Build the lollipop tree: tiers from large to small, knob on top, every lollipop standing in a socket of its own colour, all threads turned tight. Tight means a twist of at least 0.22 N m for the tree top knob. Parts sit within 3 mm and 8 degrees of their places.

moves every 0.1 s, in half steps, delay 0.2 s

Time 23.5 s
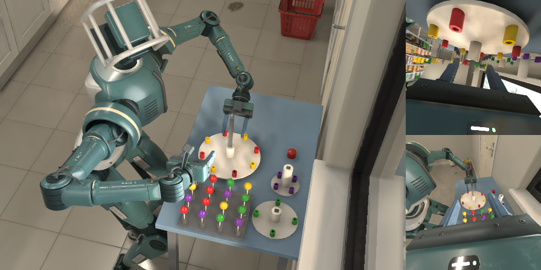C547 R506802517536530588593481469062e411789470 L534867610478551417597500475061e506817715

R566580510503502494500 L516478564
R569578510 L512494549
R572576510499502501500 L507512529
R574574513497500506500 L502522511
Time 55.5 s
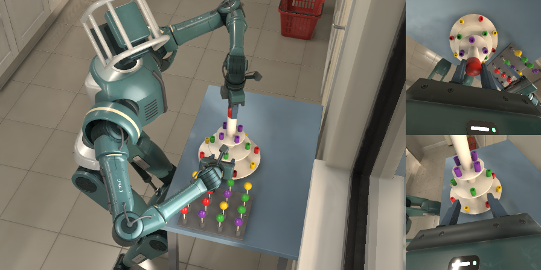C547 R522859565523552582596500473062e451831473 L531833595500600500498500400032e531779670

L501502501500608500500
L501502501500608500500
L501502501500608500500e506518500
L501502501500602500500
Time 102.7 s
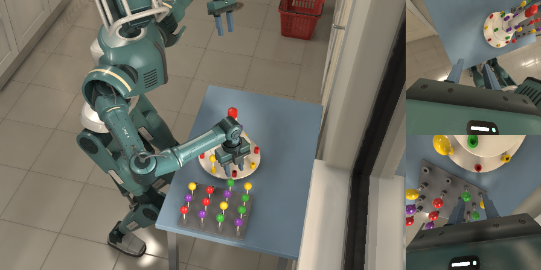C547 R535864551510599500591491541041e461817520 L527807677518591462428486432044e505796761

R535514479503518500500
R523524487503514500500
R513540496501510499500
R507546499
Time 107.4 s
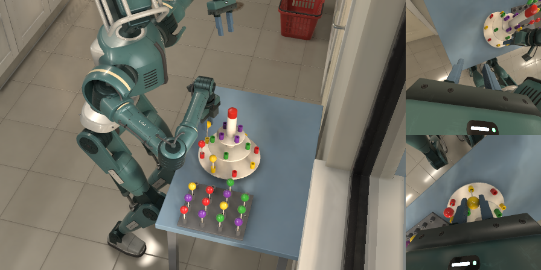C547 R510864610509600505559491580026e482818537 L527807677518591462428486432044e506797761

R500522500
R500524500
R500522500
R500518500
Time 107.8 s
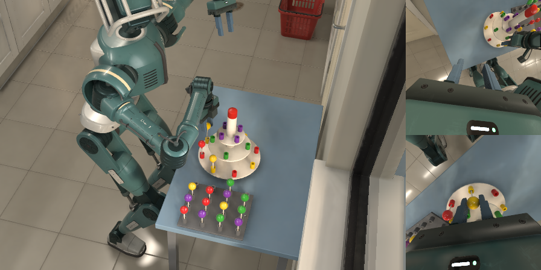C547 R510868610510599502559492580026e482820537 L527807677518591462428486432044e506797761

hold
hold
hold
R500500500500500500510
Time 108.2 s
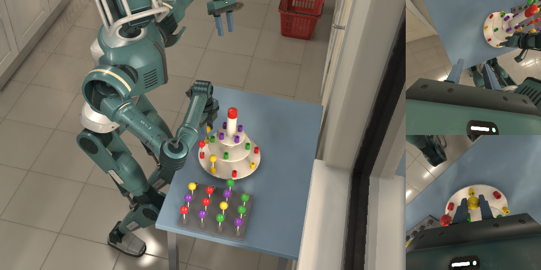C547 R510871610510599502559492580026e482821537 L527807677518591462428485432044e506797761

hold
hold
hold
R499490499
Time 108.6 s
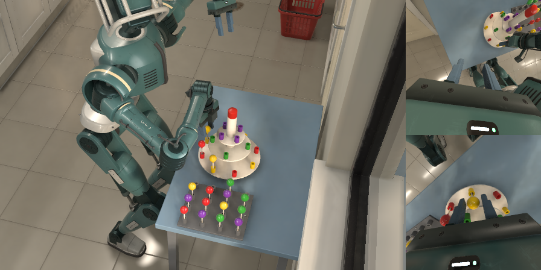C547 R510871610510599502559492580036e482821537 L527807677518591462428485432044e506797761

R497468497
R497454494
R496454493500502500500
R490460474500504500500
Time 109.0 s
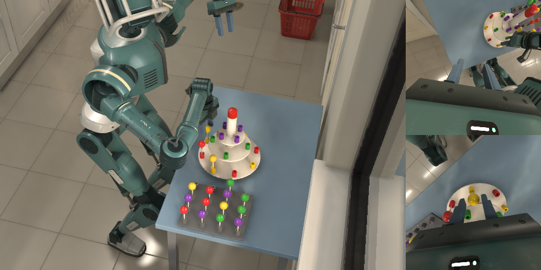C547 R509865610510599502559492580036e482818536 L527807677518591462428485432044e506797761

R480474443500508500500
R472486417503512500505
R469494404503514500500
R469500395501516501500
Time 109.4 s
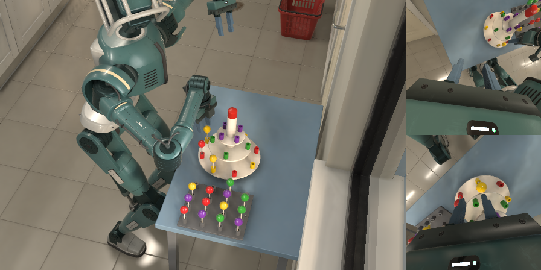C547 R505859598510599503564491576036e473815527 L527807677518591462428485432044e506797761

R479504394503518503500
R490506392503518503500
R503508391501518501500
R516512393503518500500
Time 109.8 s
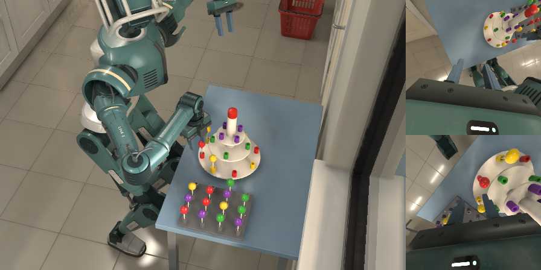C547 R500860575509600504574491567041e449814514 L527807677518591462428485432044e506797761

R527514396503516500500
R533516402501516501500
R533516415501514501500
R527516435500510500500
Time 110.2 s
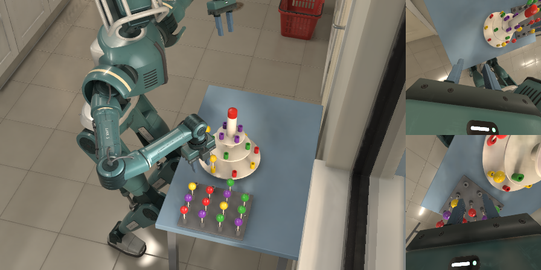C547 R505863552509599505582490557041e436813511 L527807677518591462428485432044e506797761

R519516453500506500500
R513526472500504500500
R510542491500504500500e504508502
R507546502e507506502
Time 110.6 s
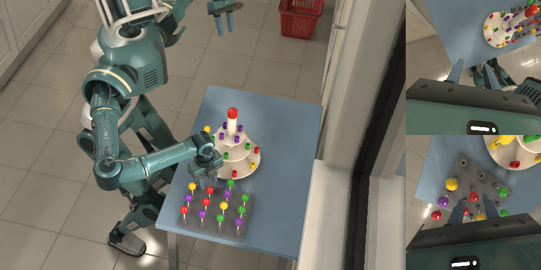C547 R510867541508599506585490552041e435814511 L527807677518591462428486432044e506797761

R504538502
R501524501
hold
hold
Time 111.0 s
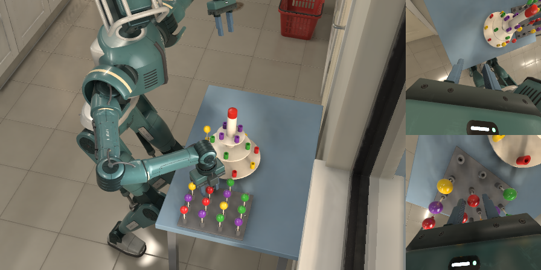C547 R511875541508599505585490551041e436816511 L527807677518591462428485432044e506797760

hold
R500500500500500500460
hold
hold
hold
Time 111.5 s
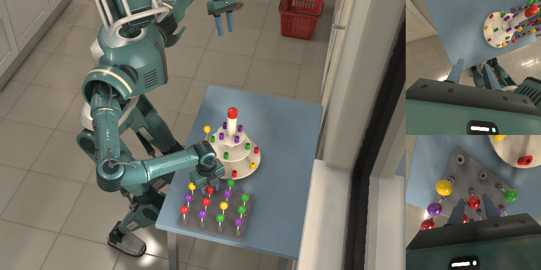C547 R511876541508599505585490551037e436816511 L527807677518591462428486432044e506797760

hold
hold
R500488500
R500468500
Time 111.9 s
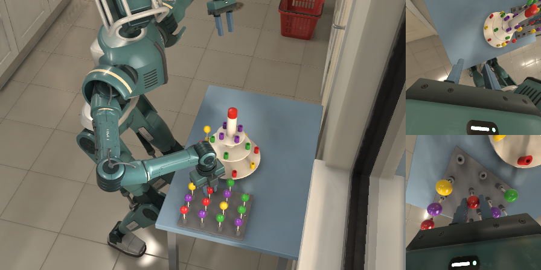C547 R511876541509599505585490551026e436816511 L527807677518591462428486432044e506797760

R500454503
R498450507500502500500
R492452527500504500500
R481452553500508500500
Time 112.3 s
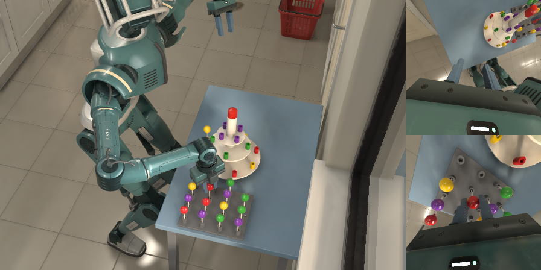C547 R511868541509599505585490551026e436813511 L527807677518591462428485432044e506797760

R471452578500510500500
R466452588500510500500
R468454592501510501500
R469456596501512501500
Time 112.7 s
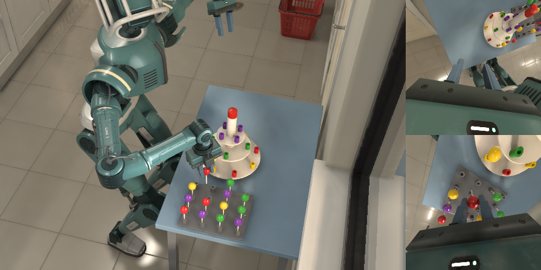C547 R506858554510599504588490546026e439811511 L527807677518591462428485432044e506797760

R477460597500512500500
R490464601500512500500
R505470604501512501500e606478547
R524476603501514501500
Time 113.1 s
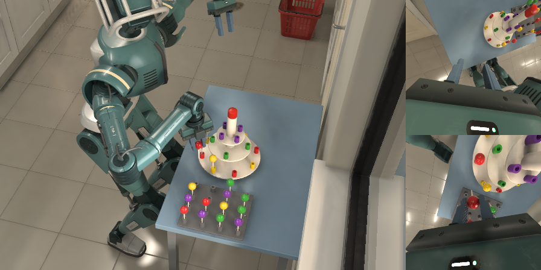C547 R501848575511599503592489538026e454808516 L527807677518591462428486432044e506797760

R541482598501514501500
R556490590500512500500
R566500584501512499500
R572512581501512499500
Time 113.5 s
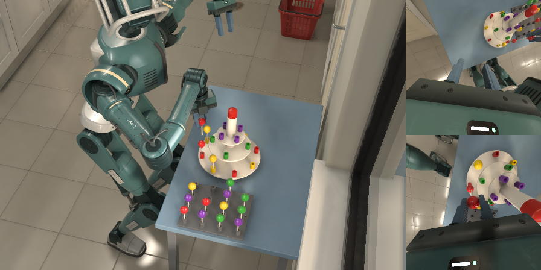C547 R507843598510599501595490528026e478804531 L527807677518591462429486432044e506797761

R569530572501512499500
R562552565500510497500
R545566546500508497500
R526572525501508499500
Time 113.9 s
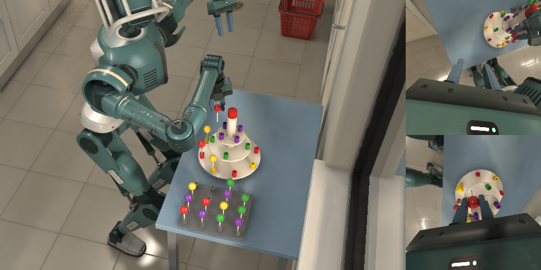C547 R522848615510599500598490519026e491806547 L527807677518591462429486432044e506797761

R511564509501506499500
R504546502
R500526500
hold
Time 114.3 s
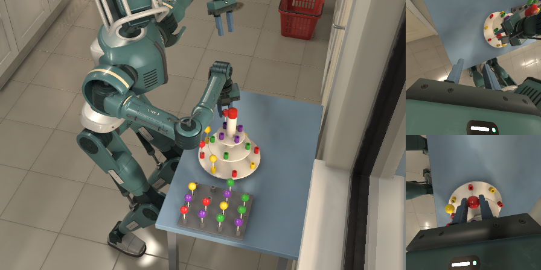C547 R527862620511599499598489515026e493813550 L527807677518591462428486432044e506797761

R499502499
hold
hold
R503504500496502504500
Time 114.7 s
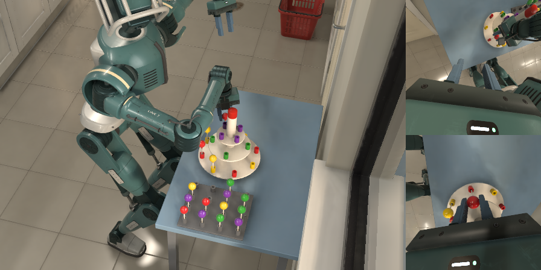C547 R527864620512599499598489515026e492813550 L527807677518591462428485432044e506797761

R503508500491502505500
R501512501
R500516500
R499522499
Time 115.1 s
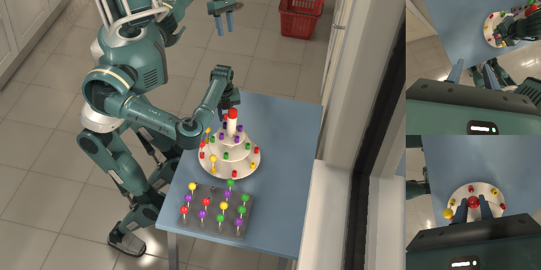C547 R527865620509599495599491514026e494813553 L527807677518591462429485432044e506797761

R500524500
R500522500
R500518500
R500510500
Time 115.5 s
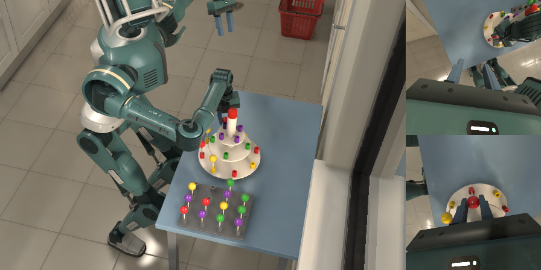C547 R527870620509599496599491514026e493816553 L527807677518591462428485432044e506797761

hold
hold
R500502500500500500511
hold
hold
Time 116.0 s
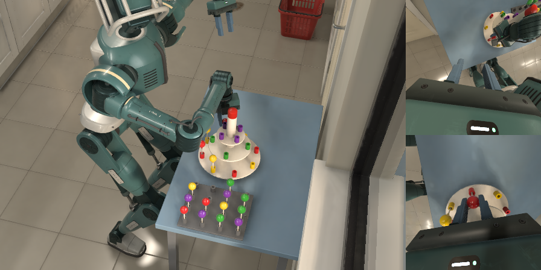C547 R527871620509599495599491514027e493816553 L527807677518591462428486432044e506797761

hold
R500488500
R497468500
R494456500
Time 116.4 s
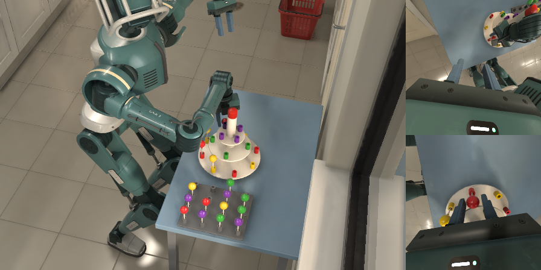C547 R527871620509599495599491514036e493816552 L527807677518591462428485432044e506797761

R492454497500504500500
R475460493501508501500
R447472484501512501500
R422486474501518501505
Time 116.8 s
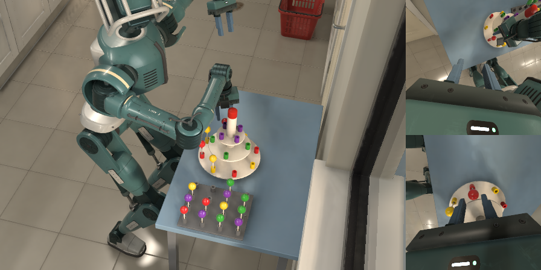C547 R524861619509599496599492511036e493811551 L527807677518591462428485432044e506797761

R408496465503522503500
R410500449504524504500
R427504429501526504500
R444506413501528504500
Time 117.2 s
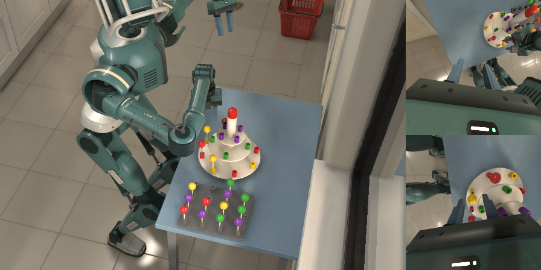C547 R506859611508600497600492496041e486812540 L527807677518591462428485432044e506797761

R460508401503528506500
R478508396501528504500
R489508393501528504500
R495510394501528504500
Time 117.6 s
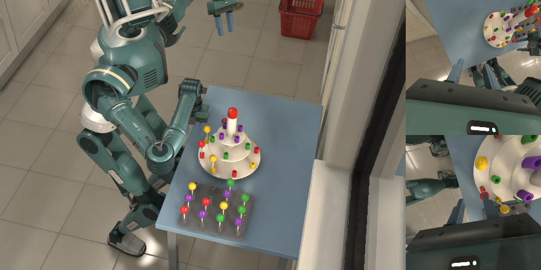C547 R496860590504600497597495474041e466813522 L527807677518591462428485432044e506797761

R498510394501526504500
R500510394500524503500
R502510395500526503500
R501510404501522501500
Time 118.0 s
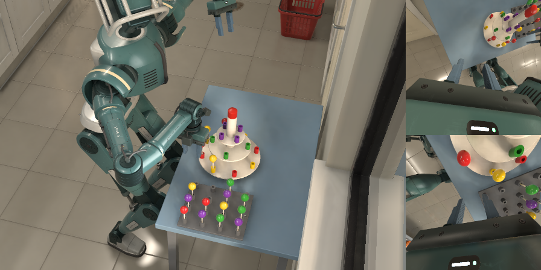C547 R495863566500600498589499455041e444812512 L527807677518591462428485432044e506797761

R502510417501518501500
R501512434499514501500
R500514456499510501500
R501524475
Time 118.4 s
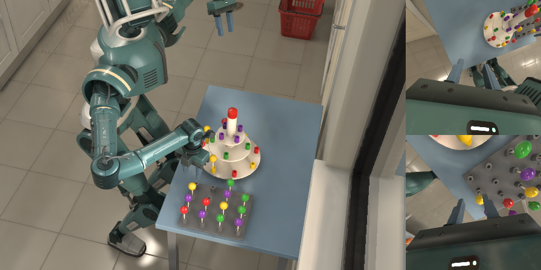C547 R495865548499600499582501443041e432811510 L527807677518591462428485432044e506797761

R499538490500504500500
R500542497e501506501
R500536500e504504502
R501524501
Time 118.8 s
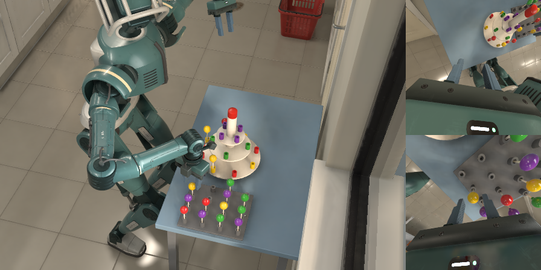C547 R495872545498600499580501440041e430813510 L527807677518591462428486432044e506797761

hold
hold
hold
hold
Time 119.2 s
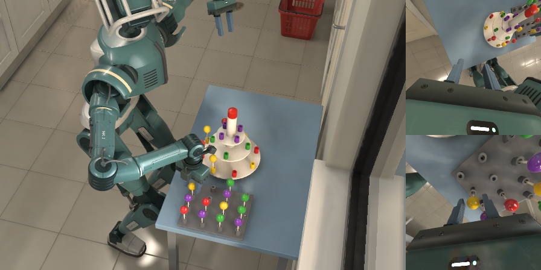C547 R495876545498600499580501440041e430813510 L527807677518591462428486432044e506797761

Re504482499
Re506468497
Re507468499
Re507470499
R501500501e507474499
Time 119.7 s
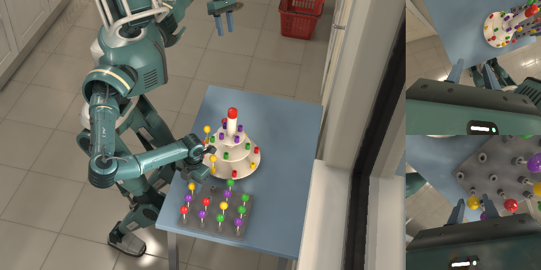C547 R495875545498600499580501440041e431808510 L527807677518591462428485432044e506797761

R500500503e508474500 Le500500500
Re507474502
R500500500
hold
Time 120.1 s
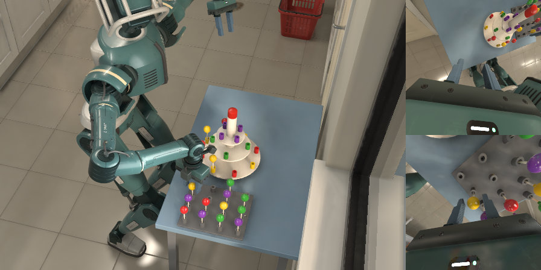C547 R495876545498600499580501440041e432802510 L527807677518591462428486432044e506797761

hold
hold
R500500500500500500460
hold
hold
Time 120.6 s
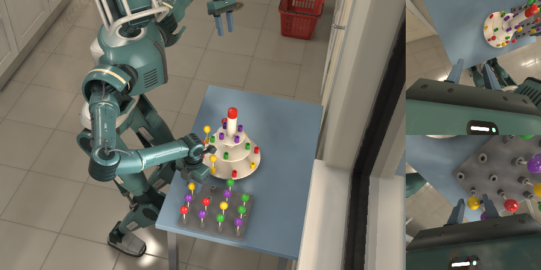C547 R495876545498600499580501440041e433802510 L527807677518591462428485432044e506796761

hold
hold
hold
R500492500
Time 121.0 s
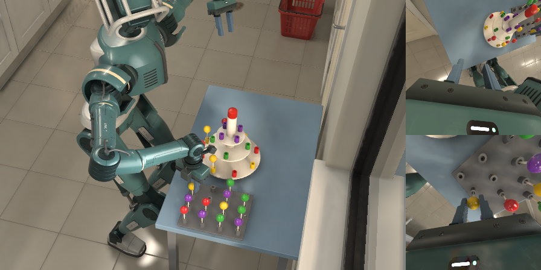C547 R495876545498600499580501440026e433802510 L527807677518591462428485432044e506796761

R500472500
R501456501
R504454502
R515456511
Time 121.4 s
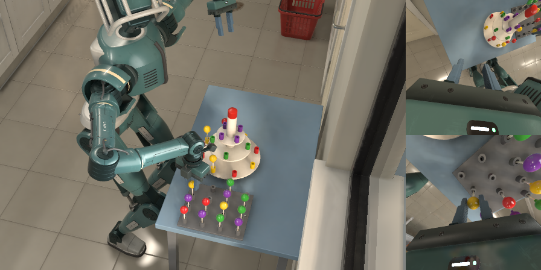C547 R496870545498600499580501440026e432801510 L527807677518591462428486432044e506796761

R540458526
R562458541
R577454549e590470524
R581456553e592468532
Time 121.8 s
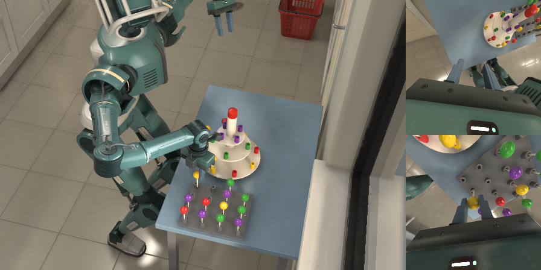C547 R504860550498600499580501440026e441797512 L527807677518591462429486432044e506796761

R583456555
R584458556
R585458557
R582462557
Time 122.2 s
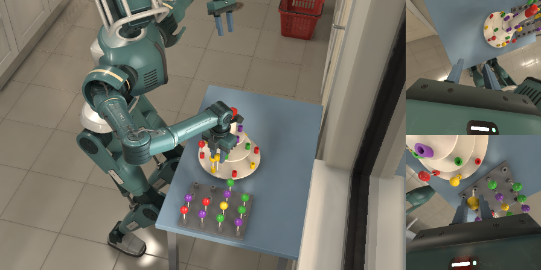C547 R522851562498600498580501440026e462791520 L527807677518591462428486432044e506797760

R581462562
R576466568
R570468577
R557476583
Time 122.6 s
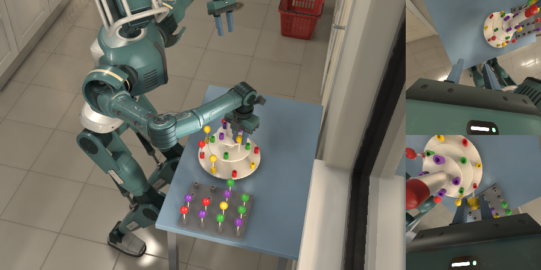C547 R541842576498600498580500440026e479787535 L527807677518591462429486432044e506797760

R541488592
R521502600e544494571
R497522600e530496557
R483542591e522508542
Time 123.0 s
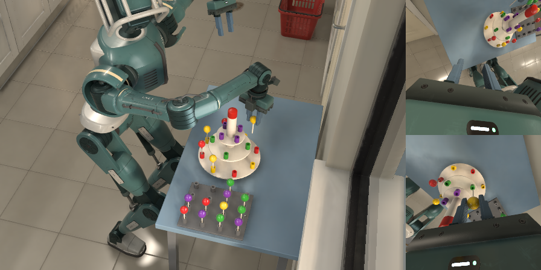C547 R550839596499600498580500440026e491785551 L527807677518591462429486432044e506797760

R481566574e520526531
R486580553e517538522
R492578529
R497566511
